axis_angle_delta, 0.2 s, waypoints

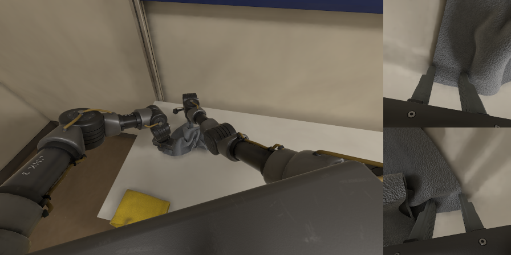R 649 -142 836, 0 0 -100, 99 10 0, 36. L 495 32 835, 1 0 -100, -53 -85 0, 36. Base. Head -14 54. Camera 119 -17 1553, 56 -14 -81, -25 -97 0

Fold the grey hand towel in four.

right position: 0.0 0.0 -0.3; rotation: 0.13 0.88 0.45 0.1; gripper: 3.6
left position: 0.0 0.0 -0.3; rotation: 0.76 0.64 -0.13 0.1
head: -0.1 0.0
